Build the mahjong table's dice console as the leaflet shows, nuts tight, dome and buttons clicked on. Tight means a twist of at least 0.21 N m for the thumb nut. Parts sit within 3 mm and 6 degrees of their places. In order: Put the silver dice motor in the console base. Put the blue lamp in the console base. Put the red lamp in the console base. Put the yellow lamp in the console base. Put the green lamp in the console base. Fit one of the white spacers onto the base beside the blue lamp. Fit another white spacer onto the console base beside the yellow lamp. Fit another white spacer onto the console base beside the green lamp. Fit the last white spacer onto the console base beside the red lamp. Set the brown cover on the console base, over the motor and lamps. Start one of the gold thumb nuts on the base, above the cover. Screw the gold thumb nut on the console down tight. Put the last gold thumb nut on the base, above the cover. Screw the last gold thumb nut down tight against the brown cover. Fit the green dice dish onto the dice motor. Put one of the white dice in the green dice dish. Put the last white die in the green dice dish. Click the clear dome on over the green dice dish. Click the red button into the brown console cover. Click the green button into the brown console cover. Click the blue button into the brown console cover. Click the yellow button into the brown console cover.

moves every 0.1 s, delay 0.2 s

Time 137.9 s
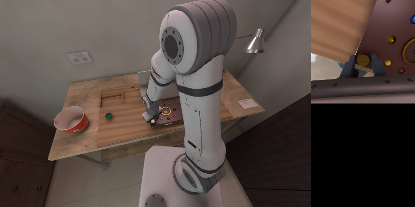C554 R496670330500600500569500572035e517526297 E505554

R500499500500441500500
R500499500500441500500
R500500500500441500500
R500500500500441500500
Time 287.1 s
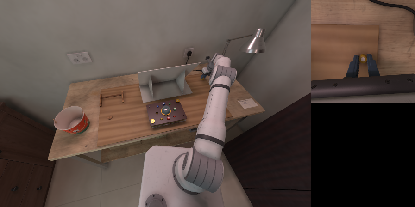C554 R608679445492597524595500532017e578593350 E505554

R497494495
R489492487500498500500
R477491474500496500500
R468491463500494500500
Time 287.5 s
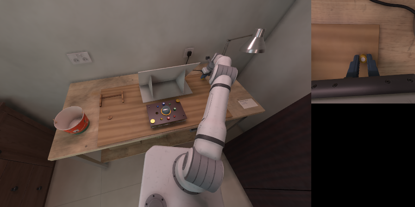C554 R607678444492597524595500532016e578590349 E505554

R465491458500492500500
R464492458499490500500
R463491459499489500500
R462490459499488501500
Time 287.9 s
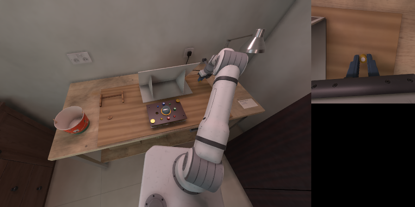C554 R595674431490596524592499540016e572569342 E505554

R462490459499487501500
R462490460499486500500
R461490461500486500500
R459489462500486501500
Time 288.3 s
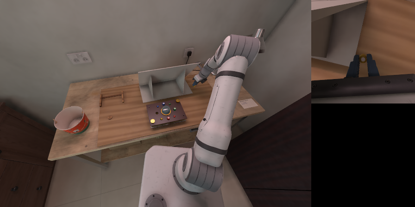C554 R579670413486597522583500556016e564552333 E505554

R459488463499486501500
R458486466499486500500
R457485467499486500500
R456486468500487500500
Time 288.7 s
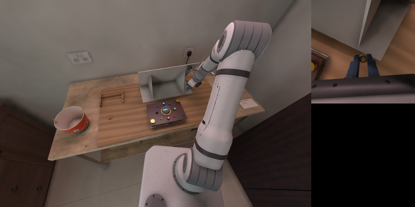C554 R561665396482597518570499572016e556540323 E505554

R456486468500487501500
R456486468499487501500
R457487467499488500500
R458489466500489500500
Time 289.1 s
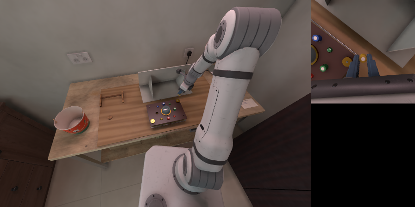C554 R542659382479597515554499584016e547531313 E505554

R458491465500490501500
R458494464499491501500
R459497463499491500500
R461505464500492500500
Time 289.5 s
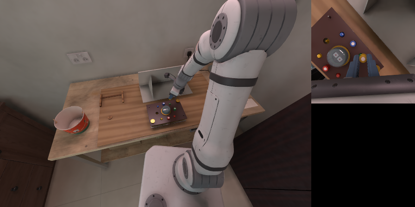C554 R524654367477597511539499592016e539525302 E505554

R464516466500494501500
R473524475500495501500
R485526487
R494521496499498500500
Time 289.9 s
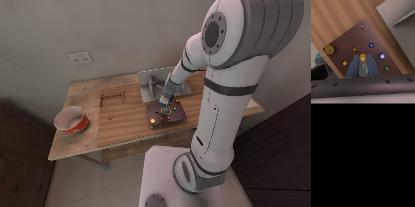C554 R506656352476597508528499596016e532523296 E505554

R499512499
R500505500
hold
hold
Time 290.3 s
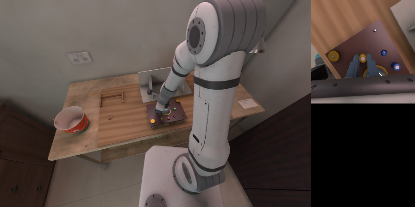C554 R502665348475597506524500597016e529526302 E505554

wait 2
R501500500
R501503500
R501506500
R500507500
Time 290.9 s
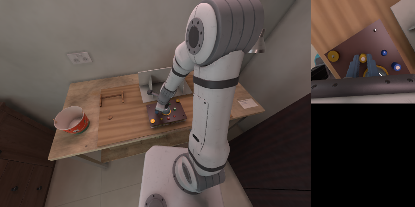C554 R503666348475597506524500597016e528526302 E505554

R500507500
R500507500
R500507500
R500510500500500500500
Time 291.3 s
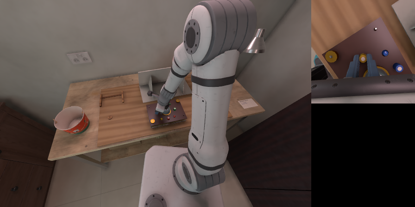C554 R503669348475597506524500597016e528528305 E505554

R500512500
hold
hold
hold
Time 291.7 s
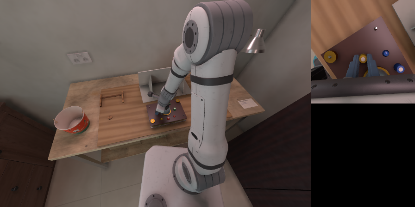C554 R503670348474596507524500597017e528528307 E505554

R499503500
R500499500
R500498500
hold
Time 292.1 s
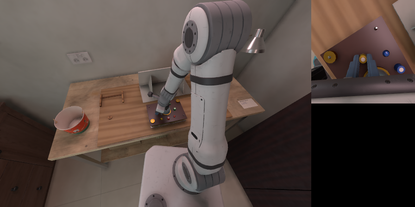C554 R503670348475597506524500597016e528528306 E505554

hold
R500498500500500500512
hold
hold
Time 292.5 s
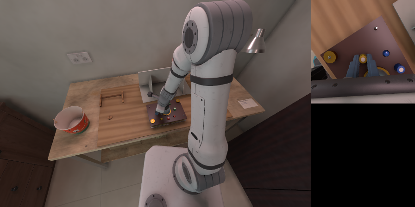C554 R503670348475597506524500597016e528528306 E505554

hold
R500498500
R499489500
R500479500
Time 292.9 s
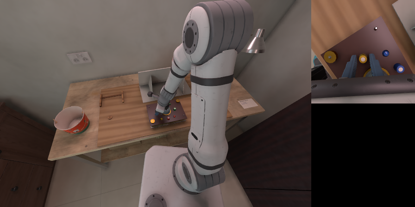C554 R503669348475597506524500597028e528528306 E505554

R501475499
R501476499
R500486500
R500495500
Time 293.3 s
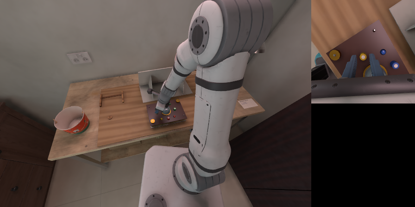C554 R503662348475597506524500597028e530524299 E505554

hold
hold
R503492496500500498540
R506483490499500495540
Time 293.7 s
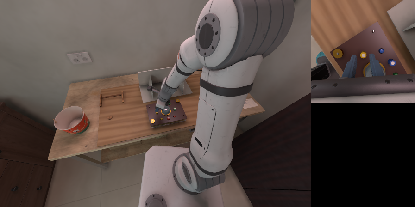C554 R503658348475597506524500597028e531523295 E505554

R507474482498500492540
R508469477496500488540
R507469473496500487540
R506472473497500488540
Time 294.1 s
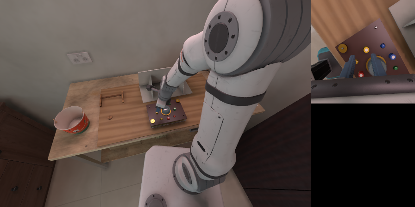C554 R505651344482598505524500597040e532520286 E505554

R506478477498500491540
R504485485499500495540
R502493493499500498534
hold
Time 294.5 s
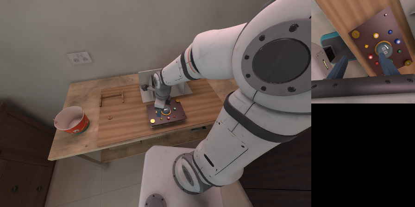C554 R508639333499600501524499597076e536516270 E505554

R500500500
hold
hold
hold
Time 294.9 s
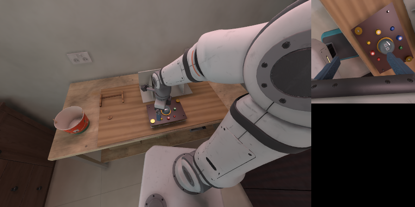C554 R508637331501600500524500597110e537516267 E505554

hold
hold
hold
hold
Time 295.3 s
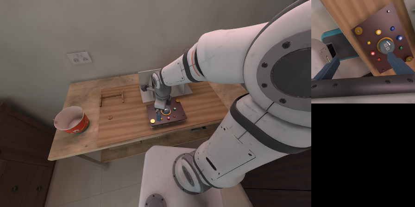C554 R508637331500600500524500597110e537516268 E505554

hold
hold
hold
hold
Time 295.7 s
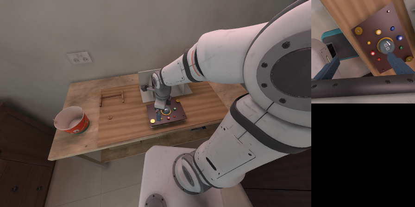C554 R508637331500600500524500597110e537516268 E505554

done
